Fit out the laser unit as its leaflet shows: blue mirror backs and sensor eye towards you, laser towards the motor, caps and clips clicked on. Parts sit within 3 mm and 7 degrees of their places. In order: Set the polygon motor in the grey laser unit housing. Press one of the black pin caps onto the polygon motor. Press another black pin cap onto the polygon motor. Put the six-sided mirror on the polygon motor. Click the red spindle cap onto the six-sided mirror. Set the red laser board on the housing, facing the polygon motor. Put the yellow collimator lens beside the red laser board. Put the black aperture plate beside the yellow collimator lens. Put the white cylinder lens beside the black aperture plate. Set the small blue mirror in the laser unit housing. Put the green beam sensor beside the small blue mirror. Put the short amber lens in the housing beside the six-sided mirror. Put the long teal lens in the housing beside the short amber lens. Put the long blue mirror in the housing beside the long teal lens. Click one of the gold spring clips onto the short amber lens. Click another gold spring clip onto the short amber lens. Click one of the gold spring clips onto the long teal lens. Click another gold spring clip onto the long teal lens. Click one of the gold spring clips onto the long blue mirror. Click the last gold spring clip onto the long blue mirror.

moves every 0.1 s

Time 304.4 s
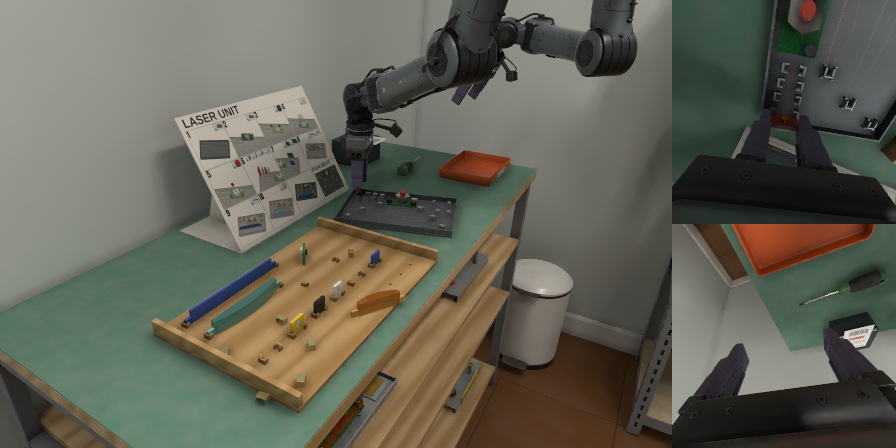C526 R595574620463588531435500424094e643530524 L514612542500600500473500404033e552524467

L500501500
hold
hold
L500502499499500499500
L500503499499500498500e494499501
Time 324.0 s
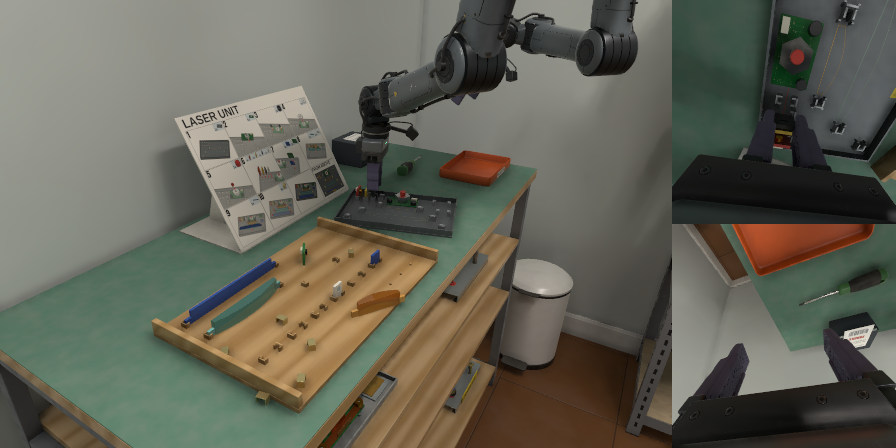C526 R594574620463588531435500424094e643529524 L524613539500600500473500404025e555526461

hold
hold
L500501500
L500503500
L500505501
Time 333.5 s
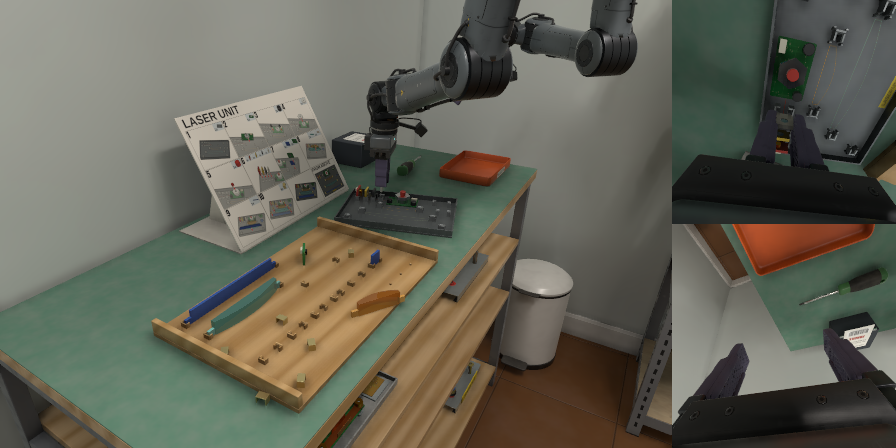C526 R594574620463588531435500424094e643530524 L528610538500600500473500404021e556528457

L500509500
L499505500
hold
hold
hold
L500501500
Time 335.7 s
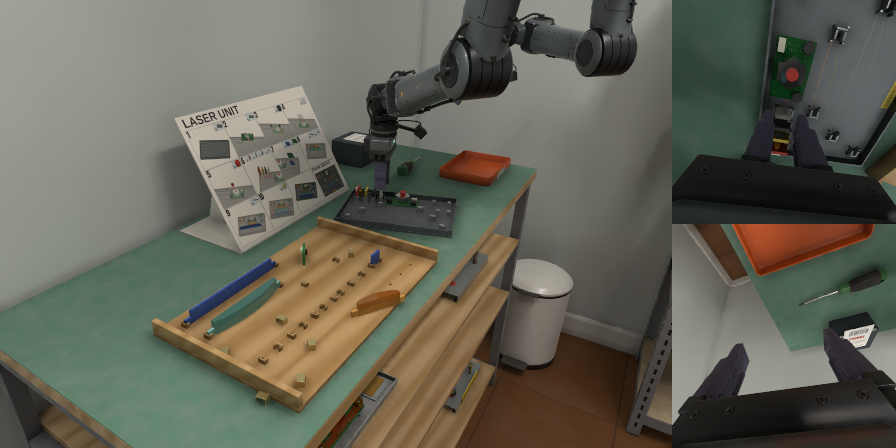C526 R594574620463588531435500424094e643530524 L528612538500600500473500404027e556528456

L497489472500503500500
L495496459500504499500
L493499447499505500500
L492499441499506500500
L492499439500507500500
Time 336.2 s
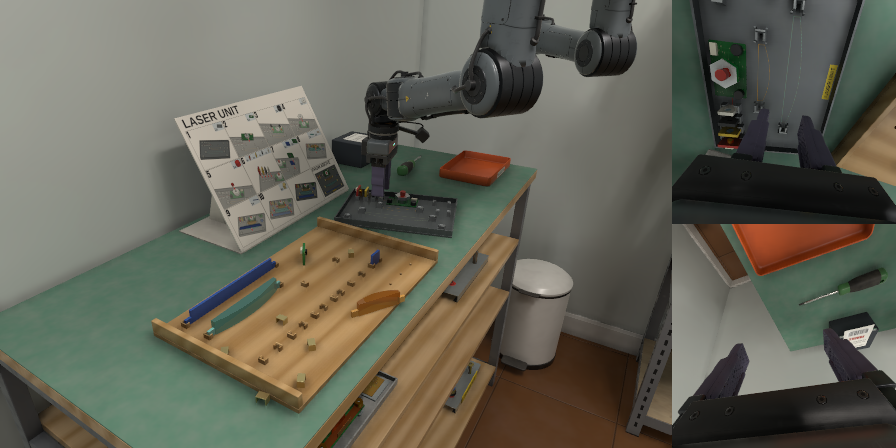C526 R594574620463588531435500424094e643530524 L525607514499600500465500406038e562530434

L492499438500507500500
L493499439500506500500e523491460
L492499439500506500500e525489466
L492499439500506500500
L493499441499506500500
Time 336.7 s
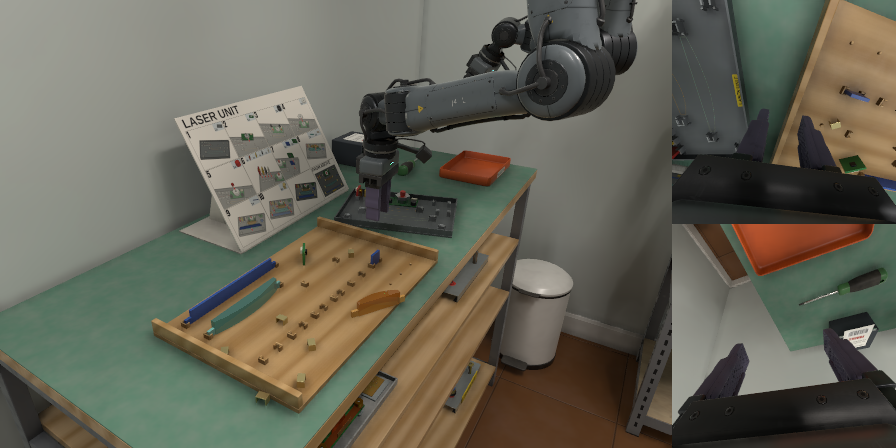C526 R594574620463588531435500424094e643530524 L521606480499600501453500412038e577525414

L494499448499505500500
L494499456500505500500
L496501467500504500500
L497504477
L498506488500501500500
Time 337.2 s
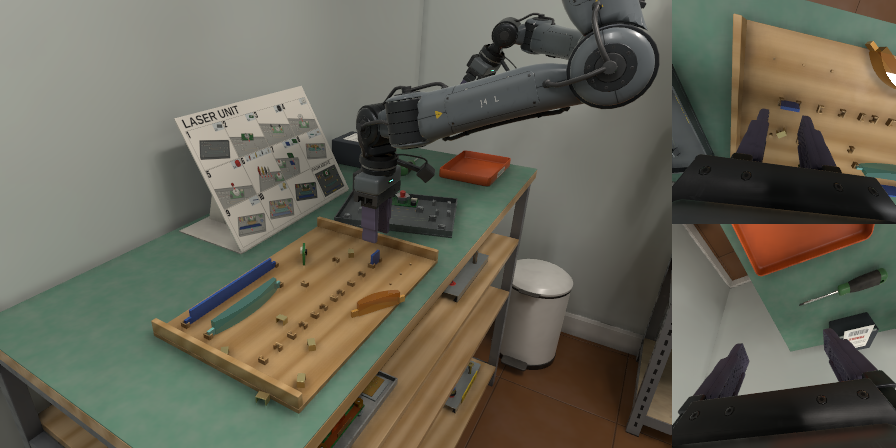C526 R595574620463588531435500424094e643530524 L518606458499600501447500415038e588521410

L499507495
L500505499
hold
hold
hold
hold
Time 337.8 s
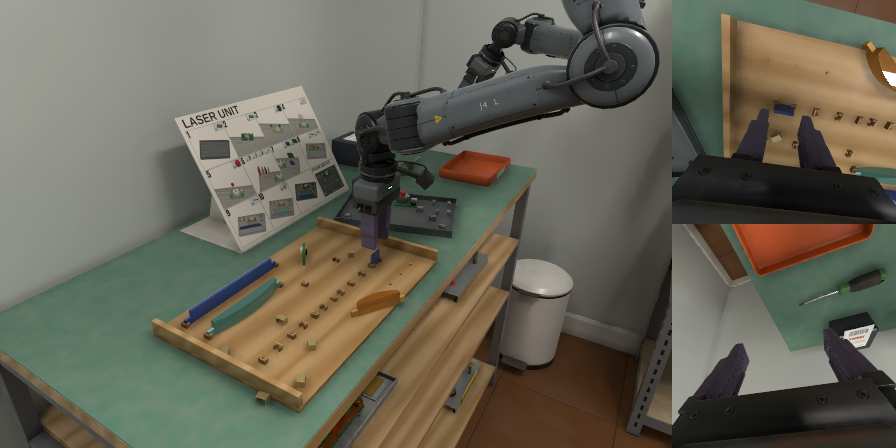C526 R594574620463588531435500424094e643530524 L518608457499600501446500416038e587521410

L500507500
L501514500
L501516500
L500515500500501500500
L500511500
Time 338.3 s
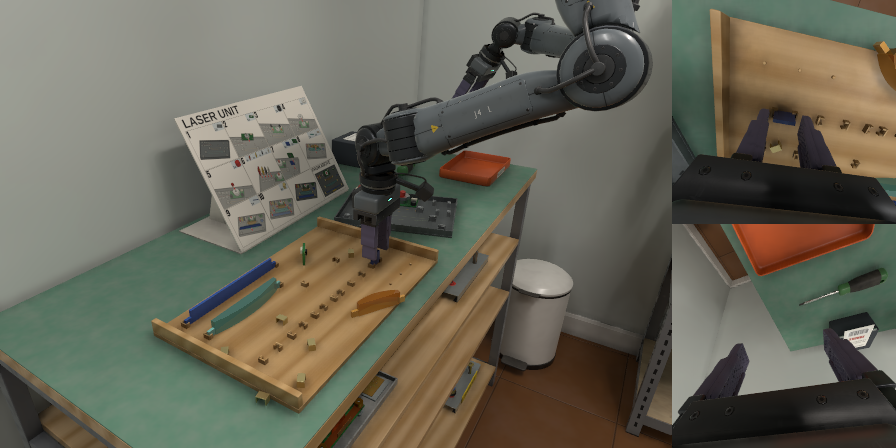C526 R594574620463588531435500424094e643530524 L519614457500600500446500416038e583522408

L500506500
L500503500
hold
hold
L500500500500500500462
hold
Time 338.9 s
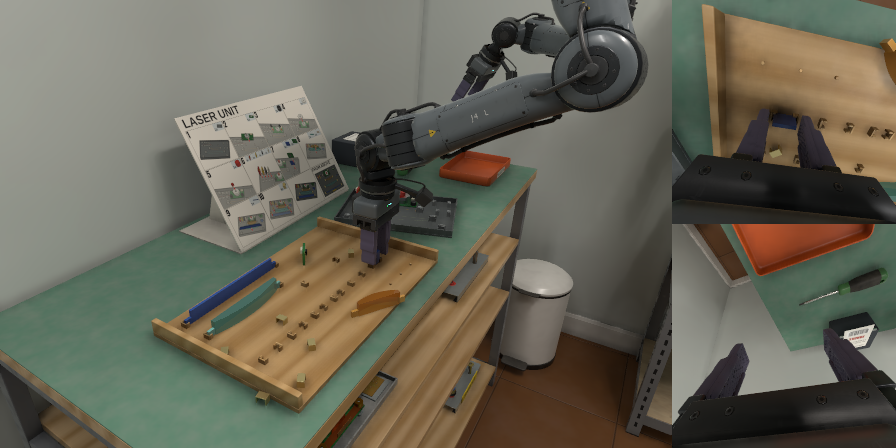C526 R594574620463588531435500424094e643530524 L518617457500600501445500416038e582522408

hold
hold
hold
hold
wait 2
L500489500
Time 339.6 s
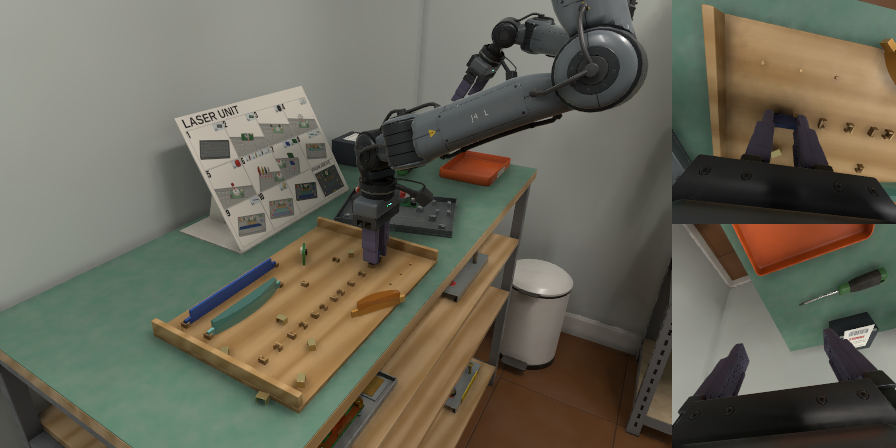C526 R594574620463588531435500424094e643530524 L518616457500600500445500416027e582522408

L501478501
L504473505500503500500
L508474511500507500500
L517483522499514500500
L525493533499520500500
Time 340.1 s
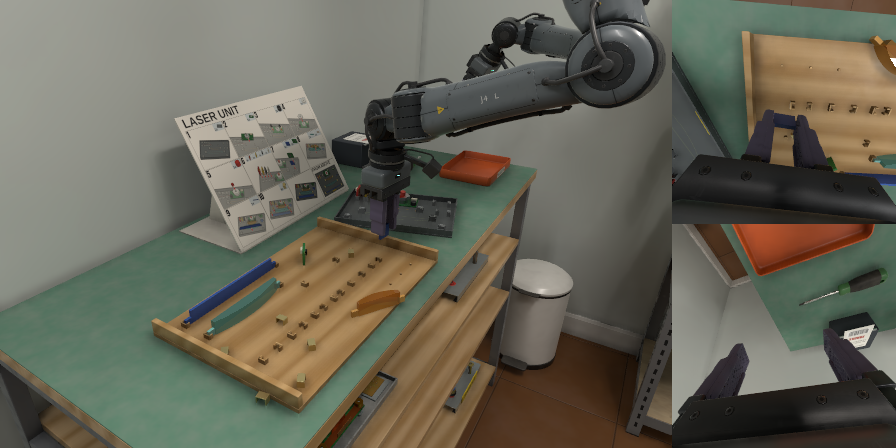C526 R595574620463588531435500424094e643530524 L524605464499600500433499426027e586520406

L530498541500525500500
L535499546501529499500
L538500548500530499500
L538501548500530500500
L537501548500530500500
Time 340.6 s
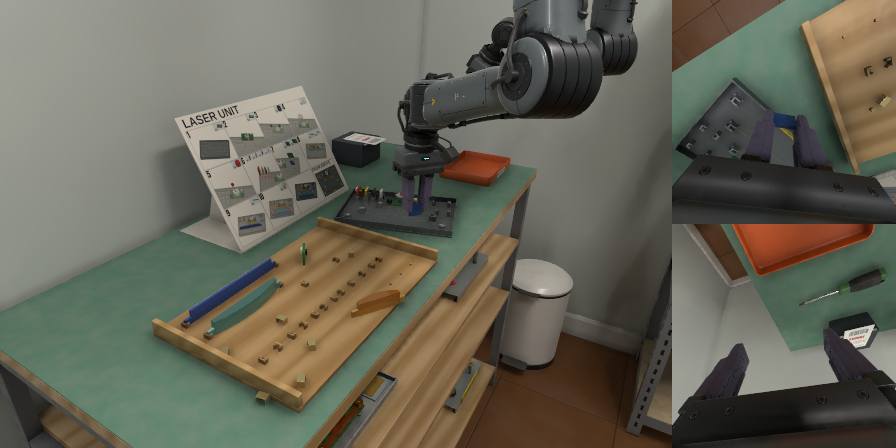C526 R594574620463588531435500424094e643530524 L543604489499600500404499472027e565523404

L537500549500530499500
L537499549500529499500
L534500545501527499500
L527504536500523499500
L521509527500517499500
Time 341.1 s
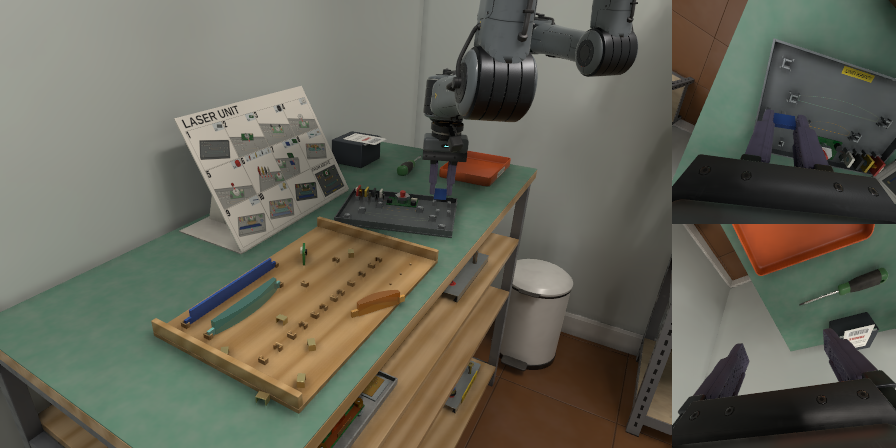C526 R594574620463588531435500424094e643530523 L561606512500600500402500521027e555529424

L513515517500510500500
L505519507
L501516502501501500500
L500511500
hold
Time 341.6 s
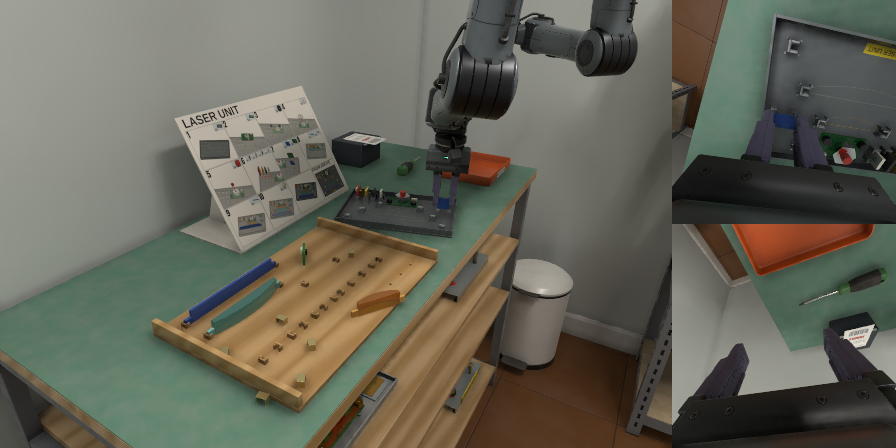C526 R594574620463588531435500424094e643530524 L563614515499600500404499527027e552529432

L500501500
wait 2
L500501500
L501503500
L501505500
L500505500
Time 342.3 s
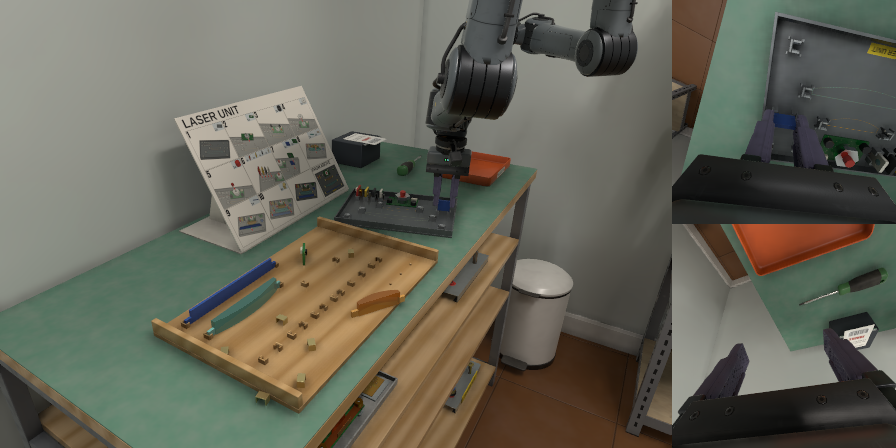C526 R594574620463588531435500424094e643530524 L564615515499600500404499527027e551529432

L500505500
L500506500
L500506500
L500504500
hold
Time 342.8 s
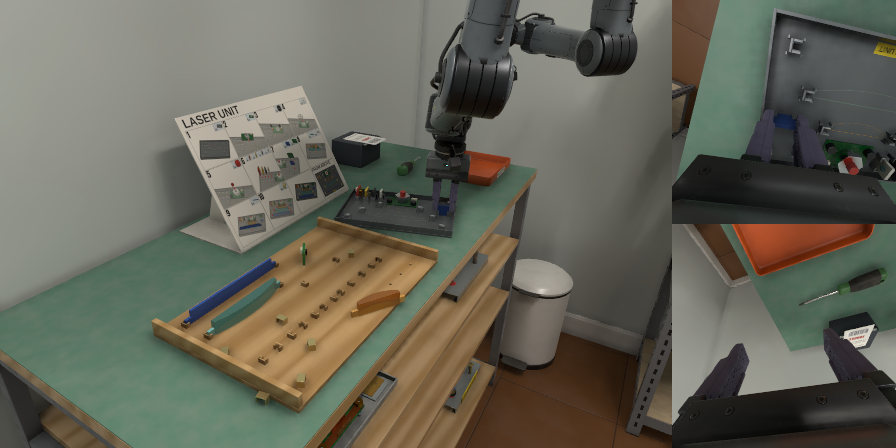C526 R594574620463588531435500424094e643530524 L563618515499600500404499527027e551529433

hold
L500501500500500500510
L500501500500500500506
hold
hold
L500494500
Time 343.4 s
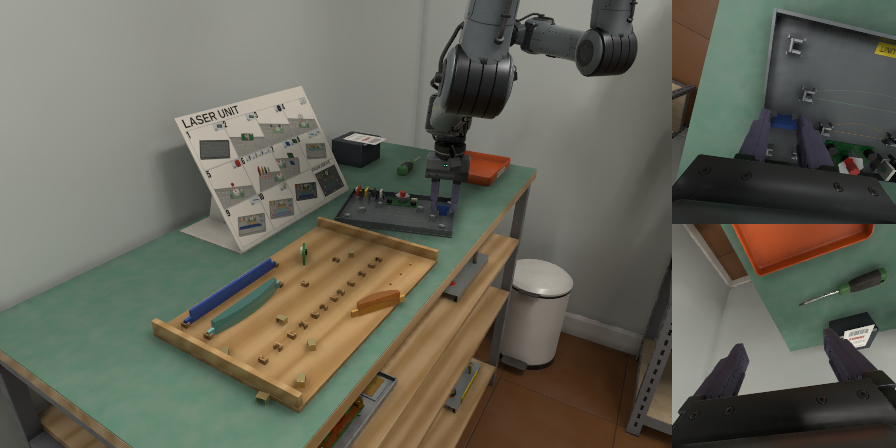C526 R594574620463588531435500424094e643530524 L563618515500600500404499527033e551529433

L500484500
L497478498500498500500
L492478495500494500500
L483484488500489500515
L473492481500482500500
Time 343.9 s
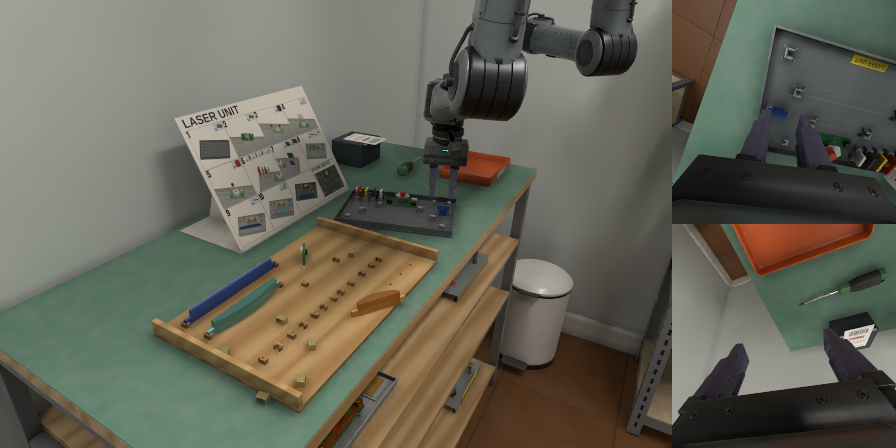C526 R595574620463588531435500424094e643530524 L560608513500600501402500518033e554529427

L464497475500476500500
L459499472500473500500
L456499471500470500500
L455498470500470500500
L455498470500470500500
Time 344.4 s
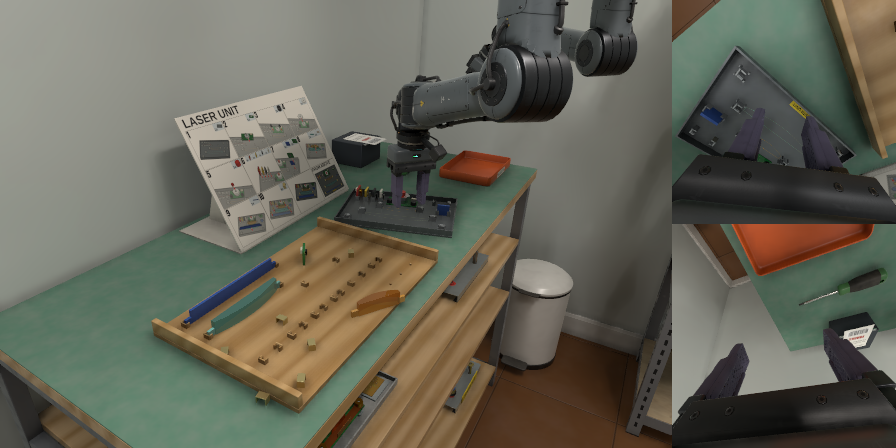C526 R594574620463588531435500424094e643530524 L540607499500600501404500472048e563527415

L455498470499470501500
L455498470499470501500
L454498470500470500500
L455498470500470500500
L455498471500470500500
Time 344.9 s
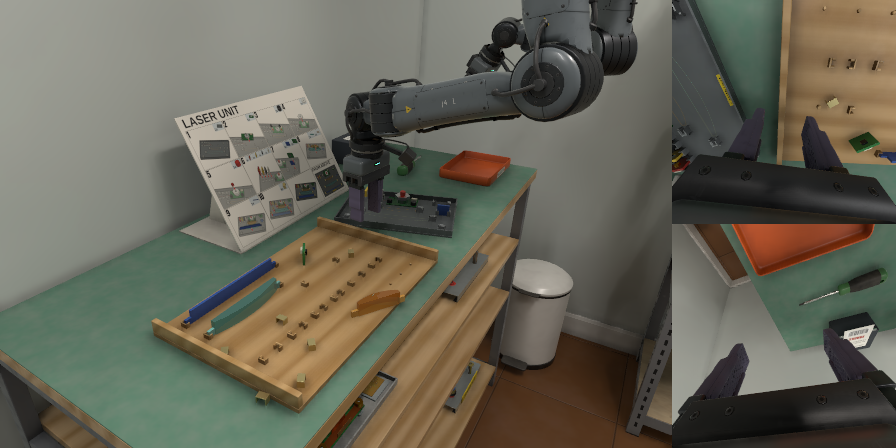C526 R595574620463588531435500424094e643530524 L513606480500600500439500421048e574527420

L455498471500470501500
L456498471499470501500
L459498473499472500500
L463498477500476500500
L471500482500481500500
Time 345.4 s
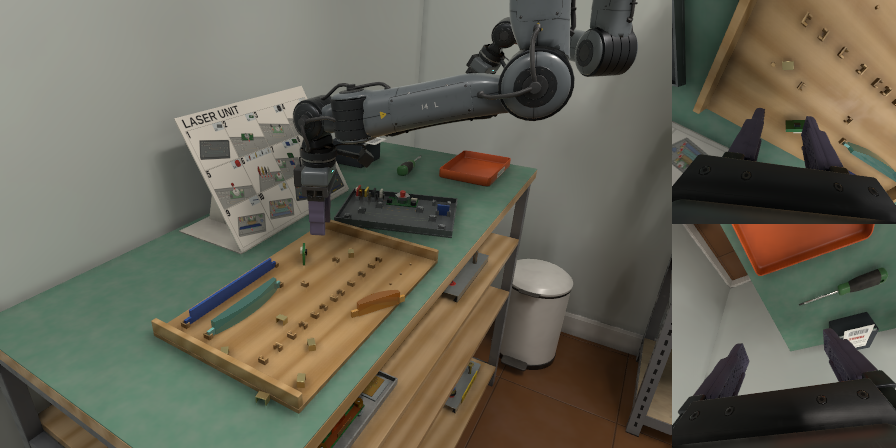C526 R594574620463588531435500424094e643530524 L490605465501600500488500401048e571529431

L479502486500486501500
L486504492500491501500
L493507496499495500500
L497506499
hold
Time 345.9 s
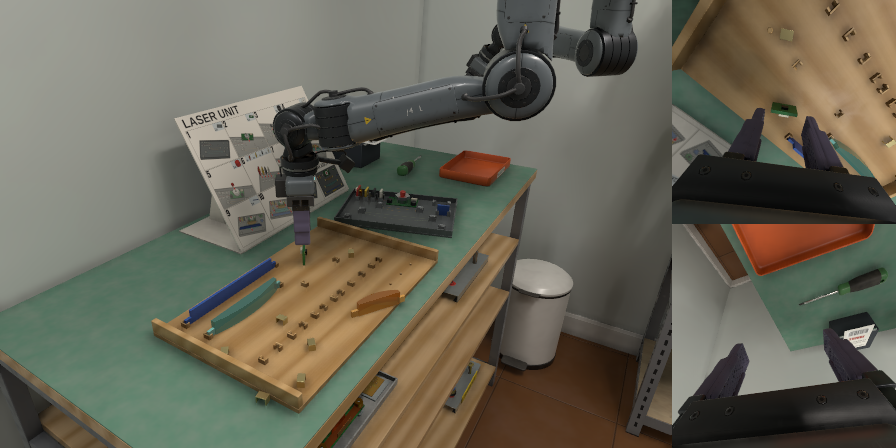C526 R594574620463588531435500424094e643530524 L483607460501600500505500400048e566530434

hold
L500500500
hold
L500504500
L501511500
L501515500
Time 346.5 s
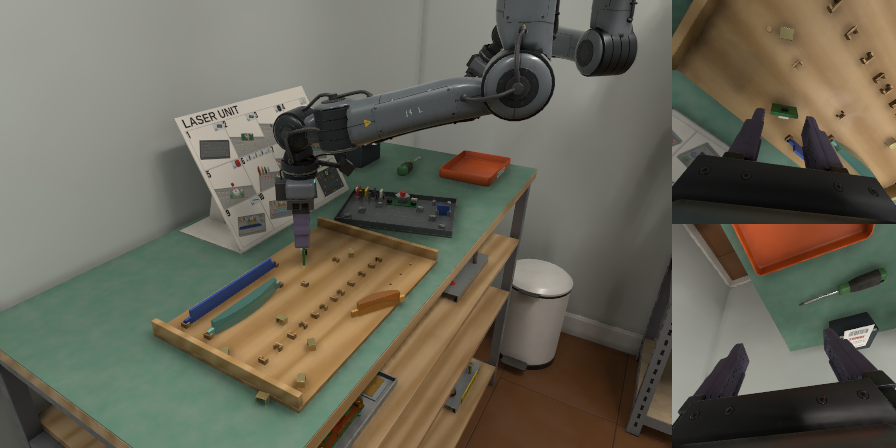C526 R594574620463588531435500424094e643530524 L483610460500600500504500400048e566530433

L500515501500501501500e494501496
L500513501e495501496
L500509499e497500498
L500504500e498500500
L500502500e499500500
